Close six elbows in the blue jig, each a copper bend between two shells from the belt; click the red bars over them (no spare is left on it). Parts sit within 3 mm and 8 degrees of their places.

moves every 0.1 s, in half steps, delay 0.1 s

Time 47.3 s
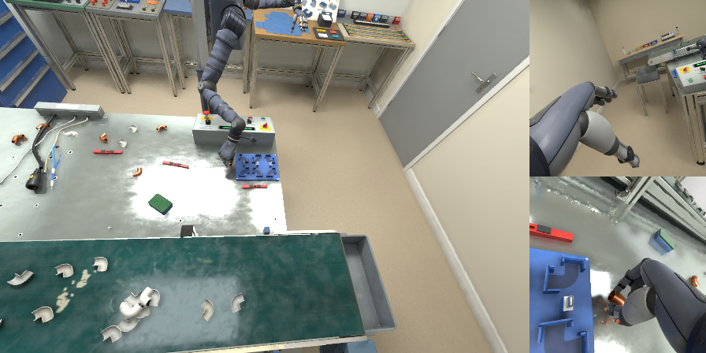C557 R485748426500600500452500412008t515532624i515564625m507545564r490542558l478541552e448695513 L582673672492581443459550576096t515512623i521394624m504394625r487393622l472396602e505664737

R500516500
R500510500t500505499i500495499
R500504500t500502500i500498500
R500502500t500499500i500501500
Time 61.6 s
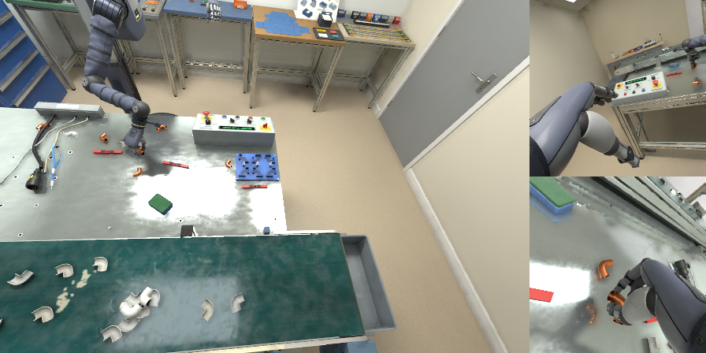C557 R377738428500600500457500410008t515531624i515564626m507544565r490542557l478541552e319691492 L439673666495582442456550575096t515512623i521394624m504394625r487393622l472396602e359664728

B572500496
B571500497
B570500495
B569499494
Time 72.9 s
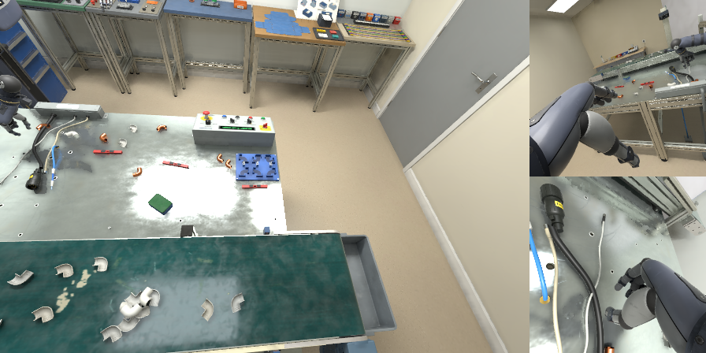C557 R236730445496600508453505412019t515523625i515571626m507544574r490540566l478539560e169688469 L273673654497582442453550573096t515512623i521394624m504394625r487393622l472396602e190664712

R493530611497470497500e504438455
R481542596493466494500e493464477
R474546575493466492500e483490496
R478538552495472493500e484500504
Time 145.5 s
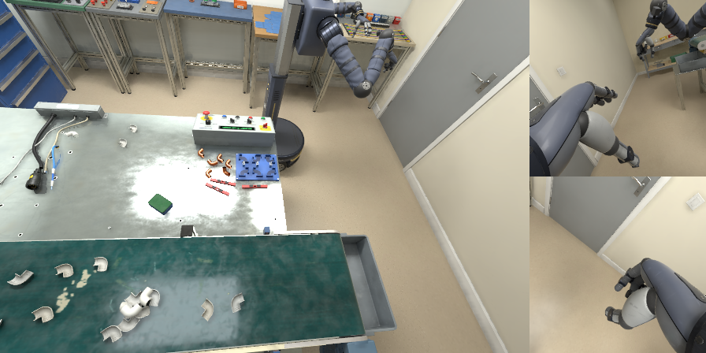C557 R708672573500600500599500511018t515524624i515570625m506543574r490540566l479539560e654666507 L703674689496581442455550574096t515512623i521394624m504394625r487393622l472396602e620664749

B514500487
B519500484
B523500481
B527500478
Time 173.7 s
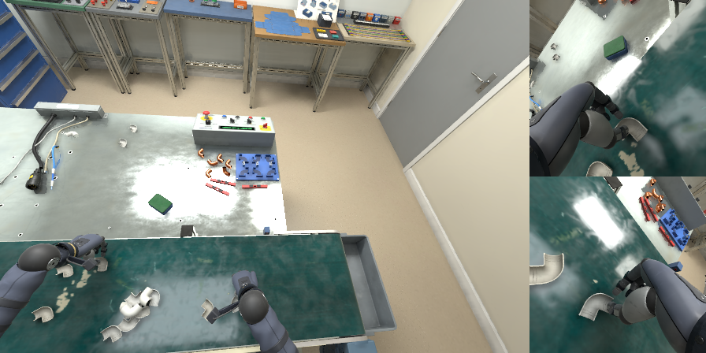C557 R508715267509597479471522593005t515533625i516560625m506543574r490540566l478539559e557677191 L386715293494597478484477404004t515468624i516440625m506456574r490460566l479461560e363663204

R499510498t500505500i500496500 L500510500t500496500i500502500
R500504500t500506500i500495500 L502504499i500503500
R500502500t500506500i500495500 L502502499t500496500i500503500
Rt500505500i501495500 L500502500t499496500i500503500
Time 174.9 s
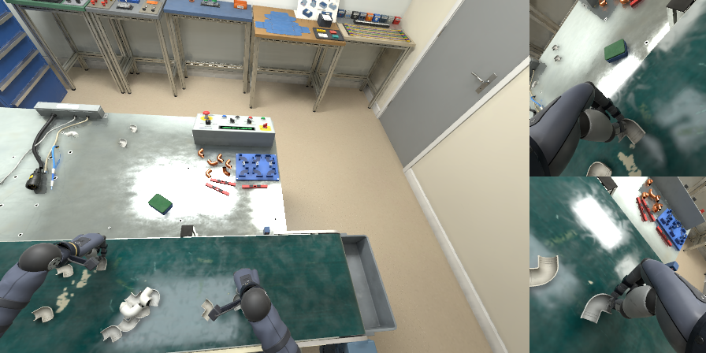C557 R510711270508598480473522594000t515540625i517553626m506544570r490540562l479539556e557676192 L391710293495597478486478404000t515460624i516446625m506456573r490460565l479461558e364662205

R573486579500522500500m500500499r500501499l500501499 L617488490500488500500i501505499m500500497r500499498l500499498
R573498580500522500500 L618496489500488500500r500499498
R574508578500522500500 L618500487497488499500
R567516570502520499500 L616504488498488501500
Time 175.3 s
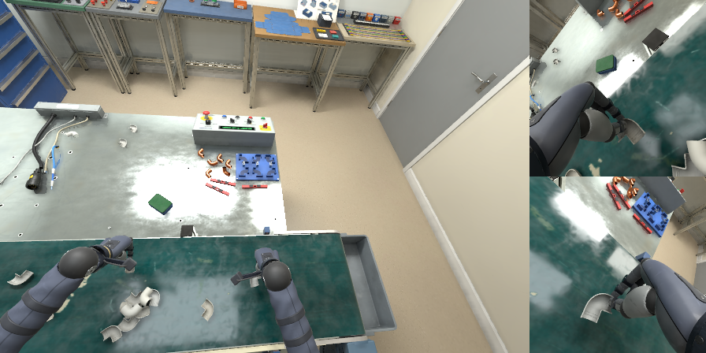C557 R525707286504597477489523597000t515540625i517553626m506544569r490541561l479540555e553669200 L416707290496598478495478403000t515459624i517446626m506456569r490459562l478460555e374662209

R556520559504518499500 L616510488500488500500
R539516543504512499500 L603516489502488499500
R523510525501506497500 L586520489500490500500
R509504511501504497500 L559516491500494500500
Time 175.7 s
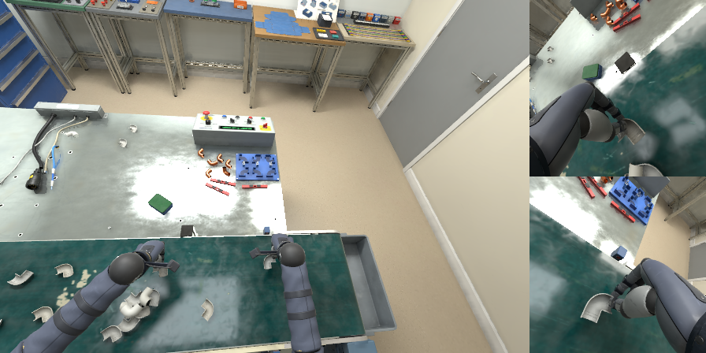C557 R537710299501597477501523597000t515540625i517553626m506544568r490541561l479540555e546663208 L441709288499597478504478403000t515459624i517447626m506456569r490459561l478460555e391663212

R503502501 L535510495
L516504498
hold
L500500500
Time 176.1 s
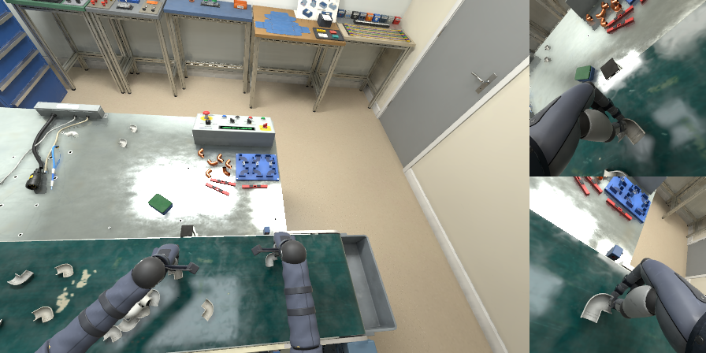C557 R539711301501597478503522597000t515540625i517553626m506544568r490541561l479540555e545663209 L450712287499597477506478403000t515459624i517447626m506456569r490459561l478460555e399663212

hold
R500502500 L497502499500498500500
R500510500 L499510498e496498501
R498518501 L500518500
R498522501 L499520503
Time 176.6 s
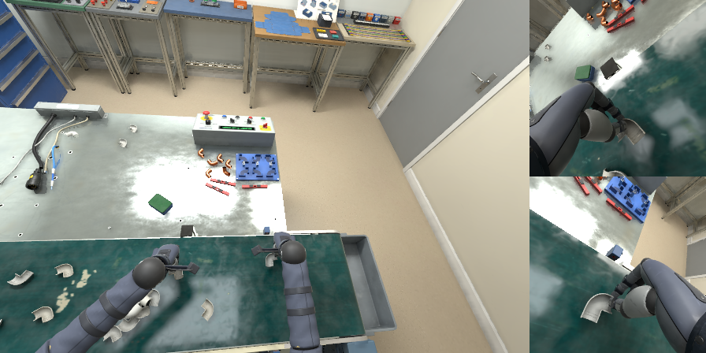C557 R539712301501598478503522597000t515540625i517553626m506544568r490541561l479540555e545663209 L450713287499597477507478403000t515459624i517447626m506456569r490459561l478460555e399663212

R499520498 L500520500
R499516498 L499516498
R500508500t500504499i500496499 L501510497t500497499i500504499
R500504500t500501500i500499500 L500506500t500499500i500501500
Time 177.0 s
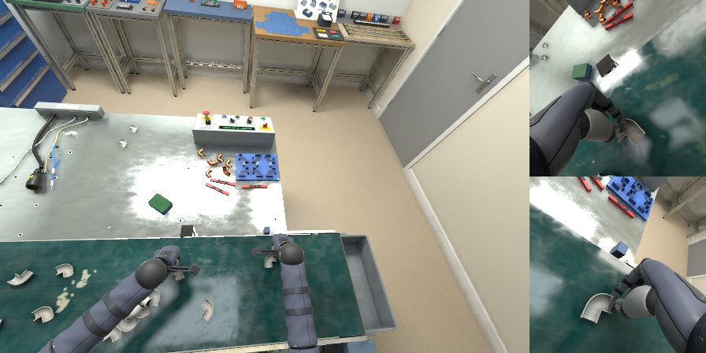C557 R539717301501597478503522597000t515540625i517553626m506544568r490541561l479540555e544664208 L450717287499597477507477403000t515459624i517447626m506456569r490459561l478460555e400664212

R500502500t500499500i500501500 Lt500501500i500499500
Rt500498500i500502500 Lt500502500i500498500
R500496500t500497500i500503500 L499498498t500503500i500496500
R496474500501504502500t500496500i499504500 L497478499t500504500i499495500
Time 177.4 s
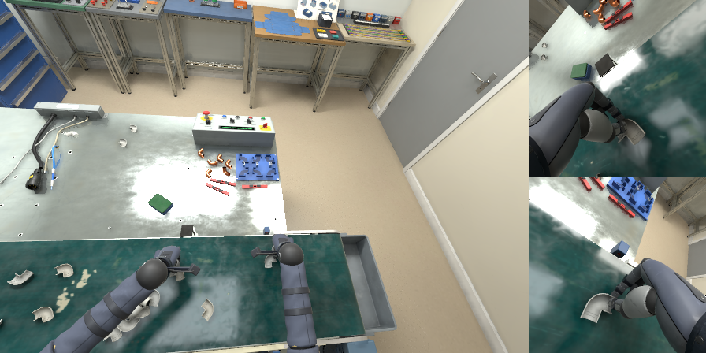C557 R539717301501597478503522597000t515539625i516555626m506544568r490541561l479540555e543665208 L450718287499597478507478403000t515461625i516446626m506456569r490459561l478460555e400665212

R485450495501512504500t500494500i499506500m500500502r500500502l500500502 L487456501t500505500i499494500m500500502r500500502l500500502
R447440487504530509500l500499503 L452444500500498500500
R407446479508548514500i500503500m500500502r500500502e506518487 L415448498500494500500m500500502r500500502
R384462475508552514500m500500502r500500502l500499502 L390462499499494498500m500500502r500500502l500500501
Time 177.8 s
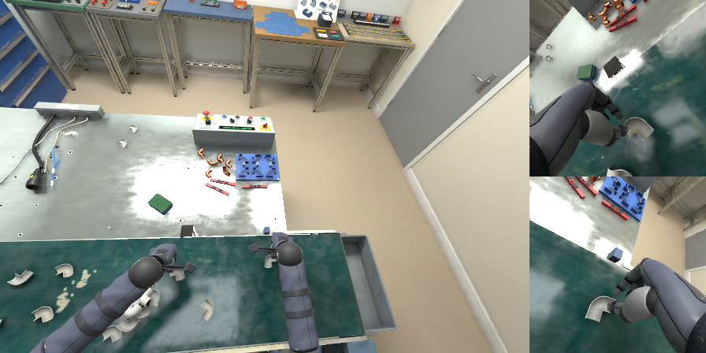C557 R533708300495598480514521597004t515533625i515560626m506544570r490541562l478540557e545665207 L446710287499597478508478403003t514466625i516440626m506456570r490459563l478460557e395663212

R373480474507548512500m500500502r500500502 L379480499499494498500m500500502r500500502l500500501
R369492475505538507500m500500502r500500502l501500502 L378494497500494500500m500500502r500500502
R370498477505528502500m500500502 L381498498498494501500m500500502l501500501e419498475
R370500477505518496500r500499501 L379498499498494501500
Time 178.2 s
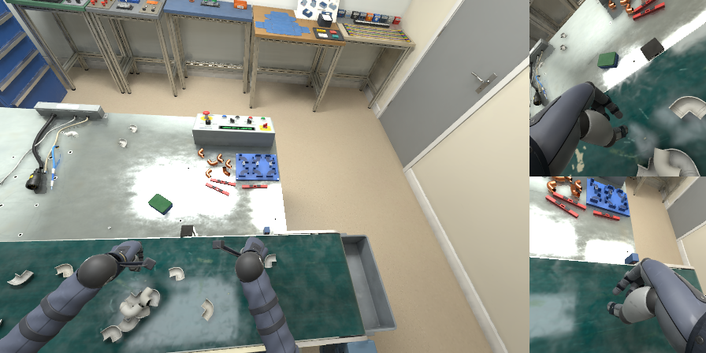C557 R506703294481598490545517587005t515532625i516561626m507544573r490541565l479539559e539671207 L420704286501598478513478403004t515467625i515439626m506456573r490459565l478460558e375664209

R367502476505508491500 L379498499500494500500l500501501
R366504478506498487500 L378502497500492500500l500501501
R369510480506490483500e416494517 L378502497500492500500
R380516481506486483500e422490514 L379504499500494500500
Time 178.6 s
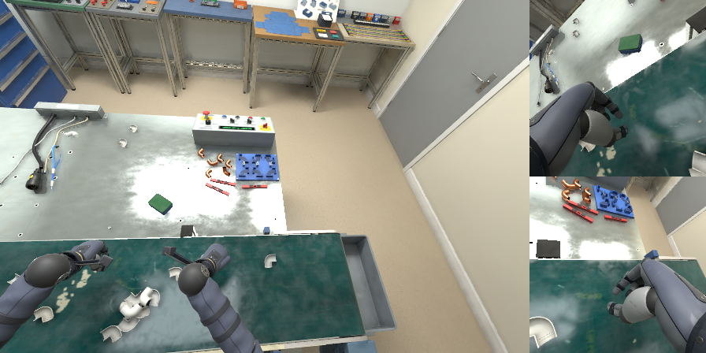C557 R477703290487599496553510584005t515532625i516561626m507544574r490540566l479539560e521674210 L393704286502597478518478404004t515467625i515439626m506456574r490459566l478461559e360663202

R401518484505484485500 L382508500500494500500
R431516489504488488500 L396512499500494500500
R461510494503492492500 L411514499500496500500
R484506498 L439512499500496500500
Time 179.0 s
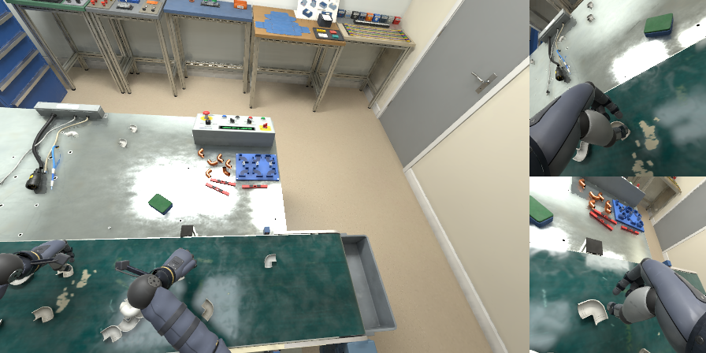C557 R455707286499600499544501590005t515532625i516561626m507544574r490540566l479539560e506672212 L367706286503597478522478405004t515467625i515439626m506456574r490459566l478461559e350662196

R497502499 L463508500
R502500499 L485504500
hold
hold
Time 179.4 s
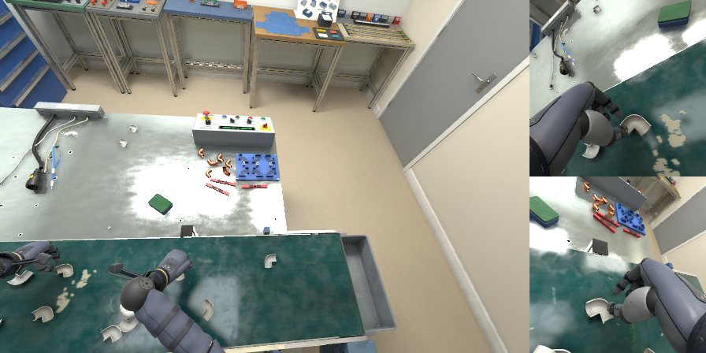C557 R453708286500600500543500590005t515532625i516561626m507544574r490540566l479539560e504672212 L358708286504597478524478405004t515467625i515439626m506456574r490459566l478461559e347662194

hold
R501504504500498500500 L502522506499502503500e507500506
R504512505 L505544513499504503500e517506510
R503528503 L506540510500504500500
R501540502 L501526504
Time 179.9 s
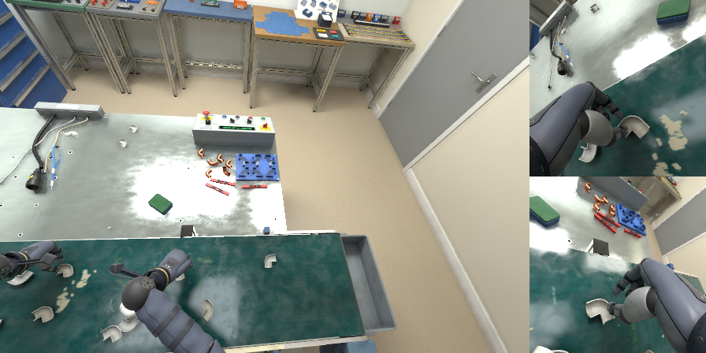C557 R453709286500600500542500591005t515532625i516561626m507544574r490540566l479539560e504673212 L358713287503597477522477405004t515467625i515439626m506456574r490459566l478461559e349662196

R499534498 L500514500
R499522498 L499510498t501495500i501506500
R500514500 L501506497t501494500i501507500
R500510500t500506500i500494500 Lt500494500i501508500
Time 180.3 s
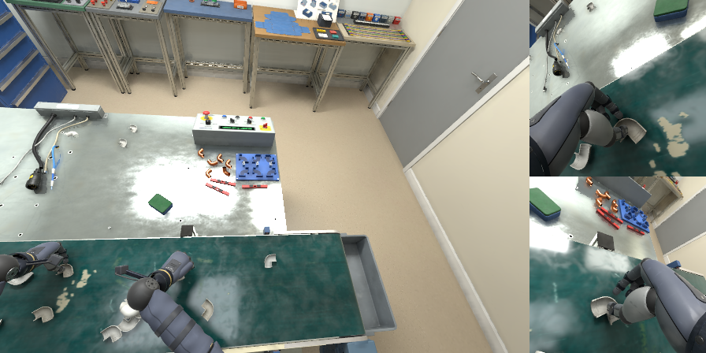C557 R453716287500600500542500591005t515532625i516561626m507544574r490540566l479539560e504675210 L358717287503597477522477405002t515466625i516440626m506456574r490459566l478461559e350664196

R500506500t500507500 L500502500t500495500i501506499
R500504500t500507499i501493499 Lt500498499
Rt500507499i501493499 Lt501495498i501506498m500500498r500500499l500500499
Rt501505498i501495498l500500499 L500496500t500495498m500500497r500500497l501500497
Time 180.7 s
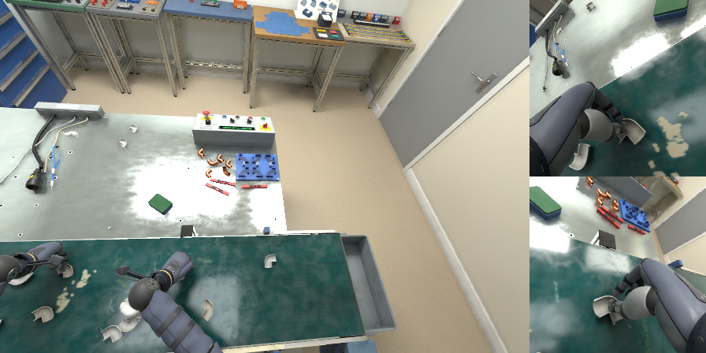C557 R453717287500600500542500591000t515538625i516555626m507544574r490540566l479539560e504675210 L358717287503597478522478405000t515461625i517447626m506456574r490459566l478461559e350664196

Rm500500497r500501498l500500498 L506476498500502500500t500494498m500500497
R503498501r500500497l500500497 L517454493500506500500m500500497r500500497l500500498
R506476500500498500500m500500497r500500497 L552450475500514500500m500500497l500499498
R518454501500494500500m500500497r500500497l500500498 L590460455500522500500
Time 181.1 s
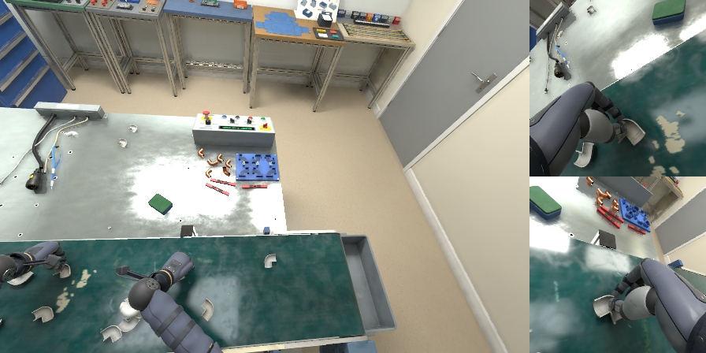C557 R453717287500600500542500591000t515539624i517554625m507544571r490540564l479539558e504675210 L360712287502597478520478405000t515460624i517447626m506456570r490459563l479461557e349663195

R557450507500486500500l500501498 L611476444498526501500
R600460513500478500500e601494500 L619488441498528501500e500510494
R623476517500474500500e619494491 L623496442497528499500e506512498
R630488517500472500500 L621500442497528499500e514516503
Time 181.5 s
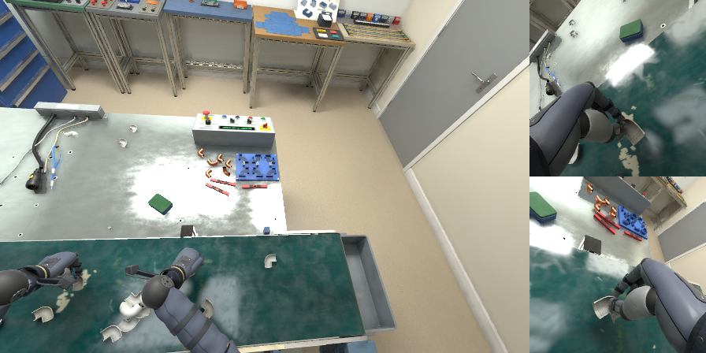C557 R465708288501600500532500595000t515539624i517553625m507544569r490540561l479540555e517674211 L382706276497598478502478402000t515460624i517447626m506456568r490459561l479460555e347665192

R628496517498472501500 L619502443499528498500
R627498516498472501500 L617502442499528498500
R627498516501472502500 L616500440497528499500
R628498517501474502500 L619500441498528501500
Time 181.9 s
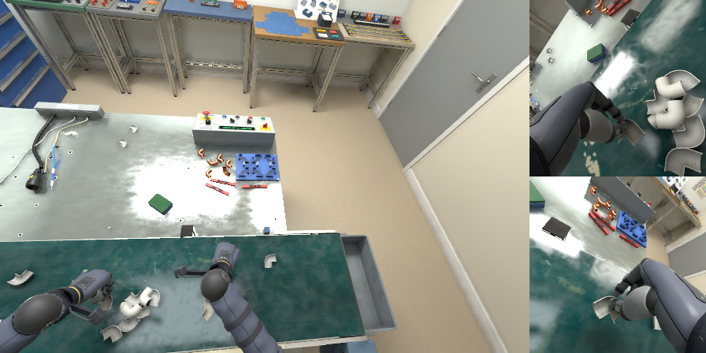C557 R494706292501600499511501599000t515539624i517553625m507544569r490540561l479540555e541672205 L408706263493597479481478404000t515460624i517447626m506456568r490459561l479460555e351669194

R630500517500474500500 L619504443500526500500
R630502517500472500500 L615510443499526498500
R628504517500472500500 L602516448499524498500e551514518
R623508517500474500500 L586522457500522500500
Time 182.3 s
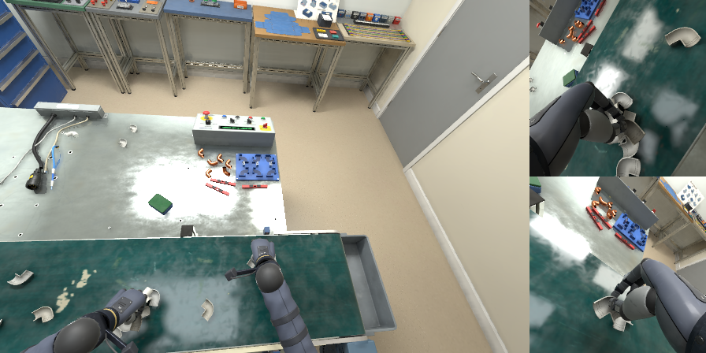C557 R522706296500600500490500600000t515539624i517553625m507544569r490540561l479540555e556669199 L434707250489597480461477411000t515460624i517447626m506456568r490459561l479460555e363673198

R612516515502476499500 L560518472500516500500t501495499r499499499
R593520512502478499500 L534512484499508498500
R566516508500484500500 L514506492499504498500
R536510505500492500500
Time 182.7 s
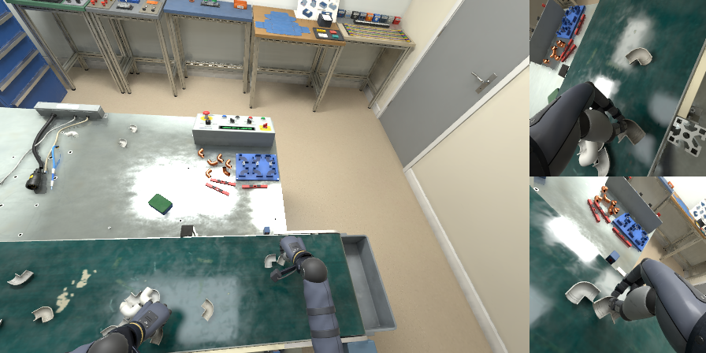C557 R547710300500600500472500596000t515539624i517553625m507544569r490540561l479540555e559664198 L449711244486597482451477416000t515460625i517447626m506456568r490459561l479460555e371676200

R516504502
hold
hold
hold
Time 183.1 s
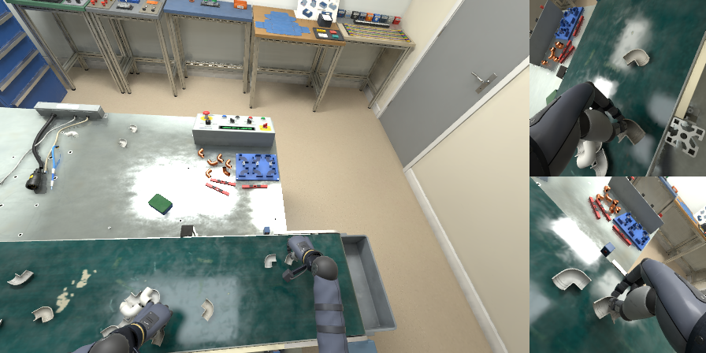C557 R552711300500600500469500595000t515539624i517553625m507544569r490540561l479540555e559663199 L449711243487597482450477416000t515460625i517447626m506456568r490459561l479460555e371676200

R500508500 L500510500
R500514500 L500522500
R497518499500498500500 L500524500
R499518498 L500518500
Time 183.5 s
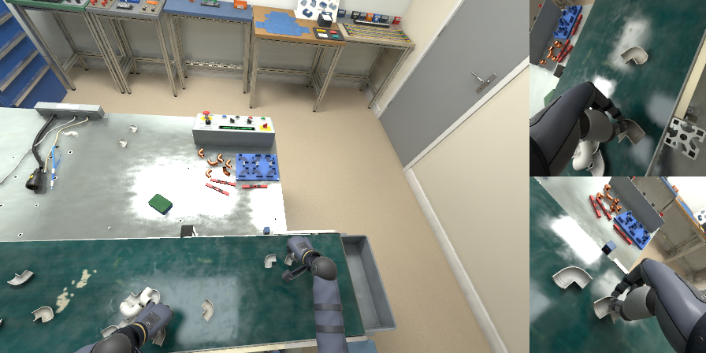C557 R553713300500600500469500595000t515539624i517553625m507544569r490540561l479540555e558664199 L449715243487597481450477416000t515460625i517447626m506456568r490459561l479460555e371677200

R500514500 L499514498
R500510500t500503499i500498499r500501500 L499510498t501496499i500504499
Rt500501500i500499500 L500506500t500499500i500501500
R500504500t500499500i500501500r500499500 L500504500t500501500i500499500
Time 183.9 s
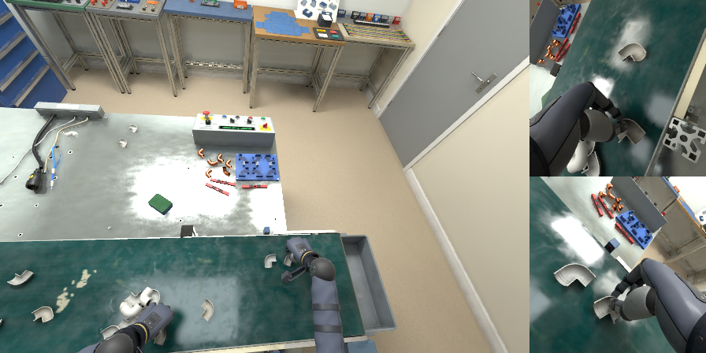C557 R552716300500600500468500595000t515539624i516554625m507544569r490541561l479540555e557665199 L449717243487597482450477416000t515460625i516447626m506456568r490459561l479460555e371678199

R500502500t500498500i500502500r500499500 Lt500502500i500498500
R500496500t500496500i500503500 L499498498t500503500i500496500
R497476497t500496500i499504500 L496476501t500504500i499494500
R488456492502494499500i499504500m500500502r500500502l500500502e522486491 L491452510500498500500t501506499i499489499m500500503r500500502l500500502
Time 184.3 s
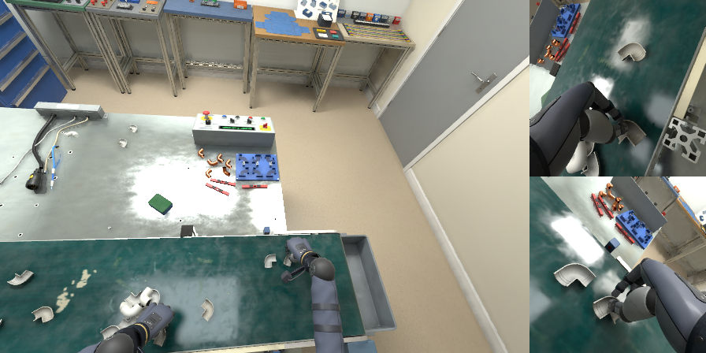C557 R552716300500600500468500595000t515536624i516556625m507544569r491540561l479540555e557665200 L449717243487597482450477416000t515464625i517448626m506456568r490459561l479460555e371678199

R459450473503482501500t500498500i499503500r500500503 L468440532500492500500t500504499i499491499m500500504r500501503
R427454454503470503500i499503500m500500502r500501503 L440442554500488500500t500502500i499495499m500500504r500502503
R408470442506464504500m500500502r500500502l500500502 L412462559499486498500r500501503l500500502
R399484437504462505500m500500502r499500502 L391484550499486498500t500499500m500500502
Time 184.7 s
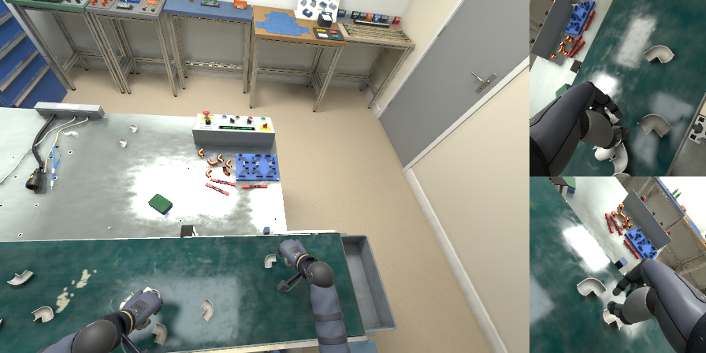C557 R541705293499600503453497588003t515534624i516560625m507544571r491540564l478540557e563664195 L440705252488597481456478413005t515468624i516439625m506456573r490460564l478460557e368673201

R396494434502462506500t500499500m500500502 L380496540500486500500
R398498435504462505500m500500502r500500501l500499501 L376498530500484500500l501501501e432480465
R398500435504462505500 L376500520500484500500e430480459
R398500435503462507500 L377500511500486500500
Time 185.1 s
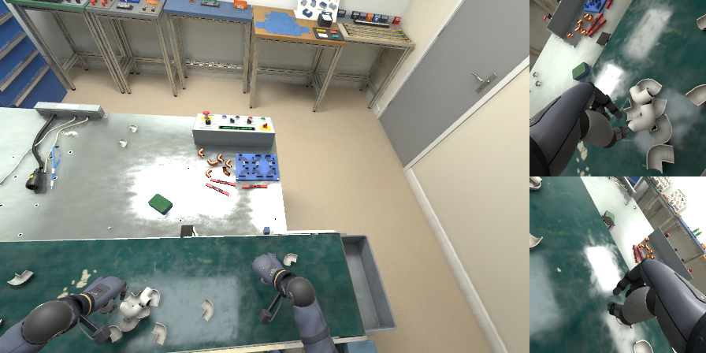C557 R519704279495600506430493571005t515533624i515561625m507544574r490540566l478540559e567668188 L413704260491597479466477409004t515467624i515439626m506456574r490460566l478460559e354669195

R397502436501462508500l501500500 L376502503500486500500
R397502438500462506500 L374500499499486498500
R397500438502462506500e481514507 L374500493499486498500
R399500437501462508500e478514511 L377502485500486500500
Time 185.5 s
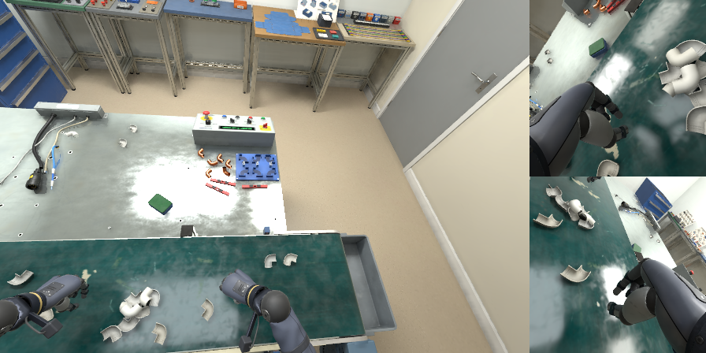C557 R496704265489599505413488548005t515533624i515561625m507544574r490540566l479539559e565673187 L385704260494597478476477406004t515467624i515439626m506456574r490460566l479461559e339665184

R401502436501462508500 L391508481500486500500
R401502436500462506500 L411514482500488500500
R399506437500462506500 L438516486
R401508441501464508500 L462514492498496501500
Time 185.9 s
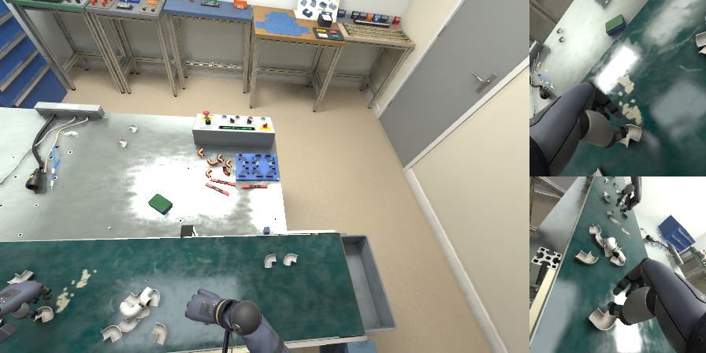C557 R473705251483599502404483521005t515533624i515561625m507544574r490540566l479539559e558677190 L363706256497597478485477404004t515467624i515439626m506456574r490460566l479461559e329661172

R412512447499466507500 L484508498
R427516454498472505500 L497502499
R449512469500480504500
R470508480499488503500
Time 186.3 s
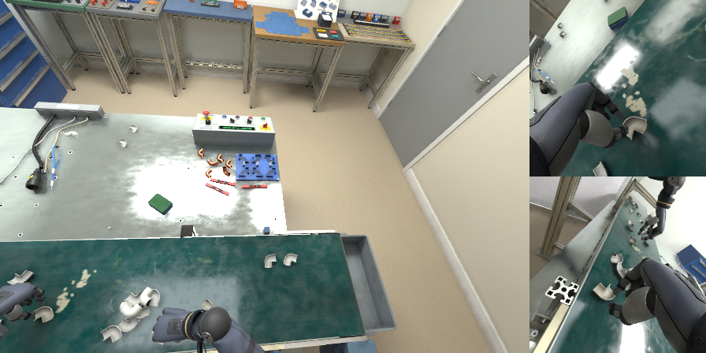C557 R455708239479598498402479498005t515533624i515561625m507544574r490540566l479539559e548682194 L360708256497597477486477404004t515467624i515439626m506456574r490460566l479461559e328660169

R487504490
R497502497
hold
hold
R503522507501502502500 L499504503502498499500
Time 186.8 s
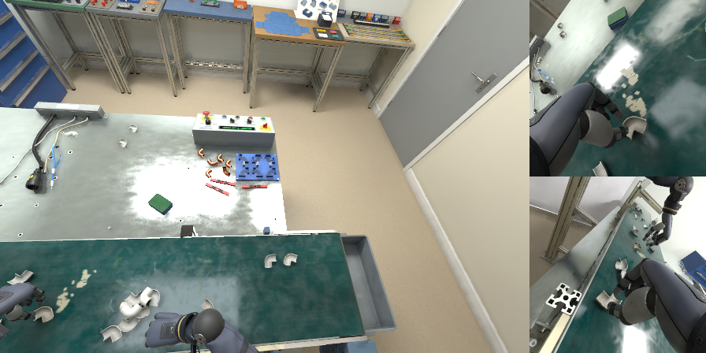C557 R452708237478598496403478495005t515533624i515561625m507544574r490540566l479539559e545683195 L360707255497597477486477404004t515467624i515439626m506456574r490460566l479461559e328660169

R506544515501504502500 L498512505
R504540511 L500528504
R501524504 L501540502
R498514501 L500536500
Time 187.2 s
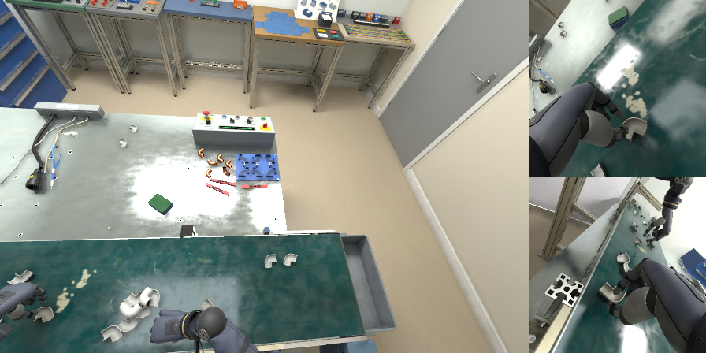C557 R453715240478597497403477496005t515533624i515561625m507544574r490540566l479539559e545685193 L360711256497597478487478403004t515467624i515439626m506456574r490460566l479461559e328662169

R497510499t500503500i500498500 L500524500
R499506498t500504500i500497500 L500514500
R502504499t500504500i500497500 L500510500t500496500i501505500
Rt500504500i500496500 L500508500t500495500i501506500
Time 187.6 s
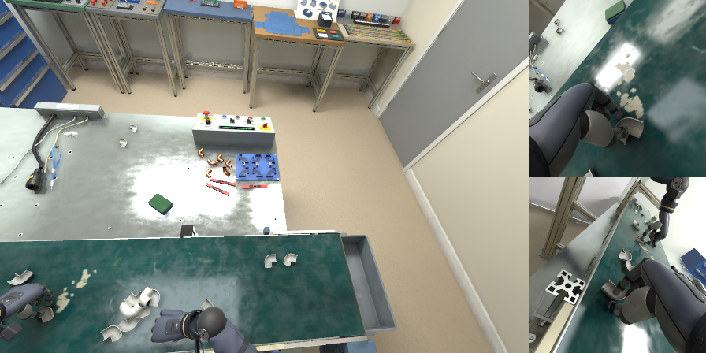C557 R452717240478597497403477496002t515535624i516559625m507544574r490540566l479539559e544686192 L360717256497597478487478403004t515467624i515439626m506456574r490460566l479461559e329664169

Rt500503500 Li501506500
Rt500503500i500496500 Lt500496500i501506500
R500498500t500503500i500496500 Lt500496500
R507478506499504498500t500503500i500496500 Lt500496500i500504499
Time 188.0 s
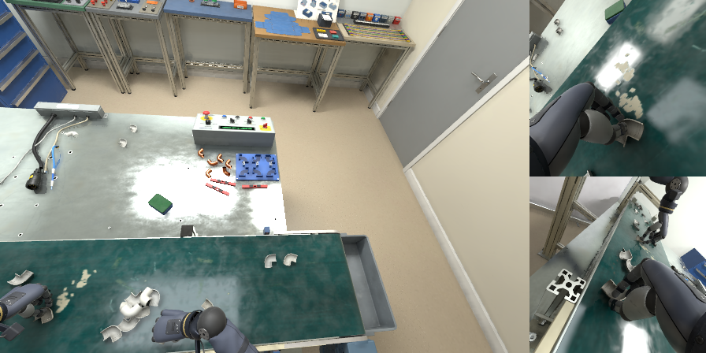C557 R453717240478597497403478496000t515539624i516555625m507544574r490540566l479539559e544686192 L360717256497597478487478403000t515462624i517446626m506456574r490460566l479461559e329664169

R520460518495514493500t500502499i500498499 L500496500t500498499i500504499
R550464544488534481500t501503498i501497498m500500498r500501498l500500498 L504476500t500496498i501506498m500500498r500499498l500500499
R581478567481552469500t501505498i501495498m500500497r500500497 L517456504t500495498i501507498m500500497r500500497l500500498
R596488578480562467500m500500497r500500497l500500497 L554452517500504500500m500500497r500500497l500500497
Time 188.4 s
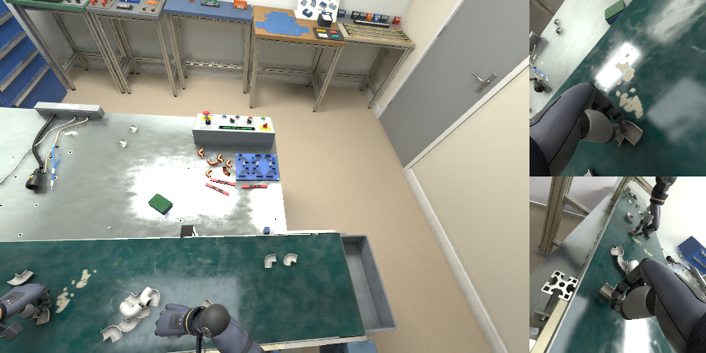C557 R458711244484599495402485510000t515540624i516554625m507544574r490540565l479539559e547682195 L360715256497597478487478403000t515461624i517448626m506456574r490460565l479461559e329663169

R601496580482566471500m500500497r500500497 L594460531500508500500m500500497r500500497e534504557
R604500577485570474500t500504500m500500497l500501498 L614474538501510502500
R606502571490570474500r499501498 L620486540500510500500
R606500565492570475500 L622494539500510500500
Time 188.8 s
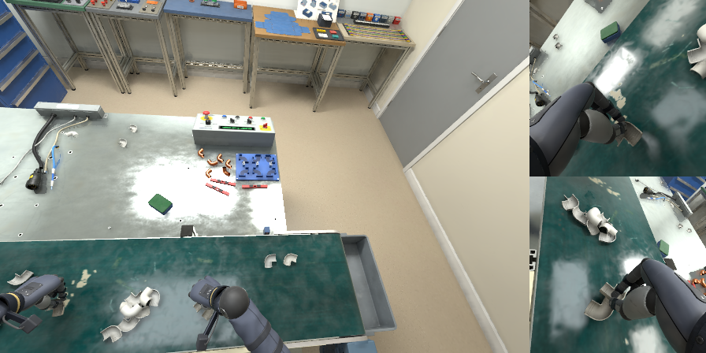C557 R481710261502599484419511557000t515541624i517554625m507544569r490540561l479540556e552674198 L378707262496598478482478404000t515462624i517449626m506456570r490460562l478461556e336664180

R606500561495572478500 L621498538500510500500t501494499m500500499r500499499l501499499
R609500557499574481500 L621500538500510500500
R612500554501574480500e514476503 L622500539502508499500
R613500549505574481500 L621500538502508499500
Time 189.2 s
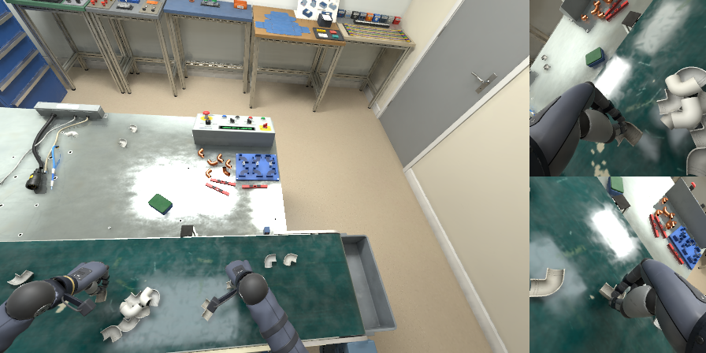C557 R505710275506597476463524590000t515541625i517554625m507544568r490541561l478540555e555669199 L404706271494597478475477406000t515461625i517449626m506456569r490459561l479460555e353667196

R615500544510574483500 L619500538500510500500
R614500538516572485500 L619504538501510502500
R617502533517572484500 L618508536503510501500e603480541
R619504528519570484500 L606514533502508499500
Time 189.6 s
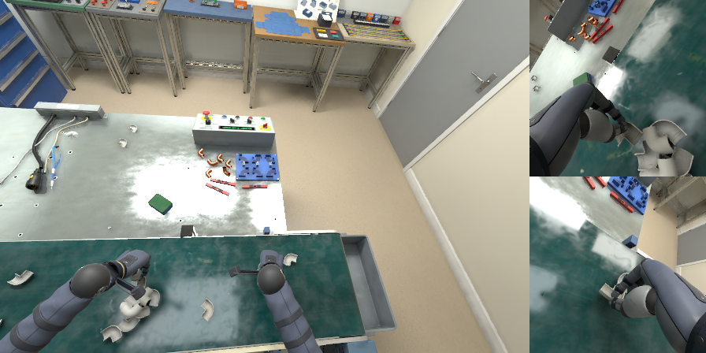C557 R531710285505598480521519596000t515541625i517553625m507544568r490541561l478540555e558665199 L431707280492597478468477408000t515461625i517449626m507456569r490459561l479460555e375666208

R617502524524570484500 L587518529502506499500
R617504518528568484500 L562518520502504499500
R616506514532566483500 L535512512502504499500
R601506509530558484500e498500501 L513506506
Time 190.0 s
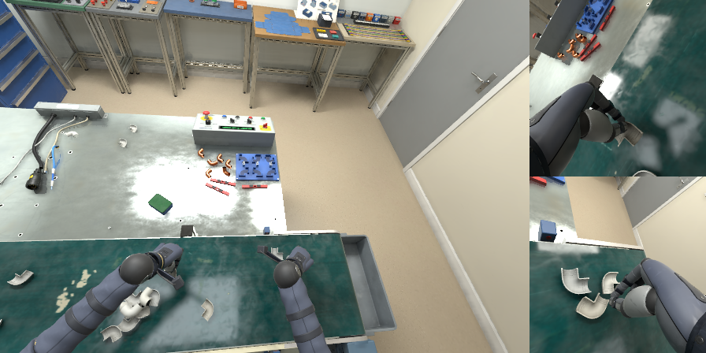C557 R557710291508599494569499573000t515542624i517552625m507544568r490541561l478540555e559665198 L451710286491597479463477410000t515461625i517449626m507456569r490459561l479460555e395662213

R556502505518532491500 L503502501
R516500502
hold
R500498500500500500500
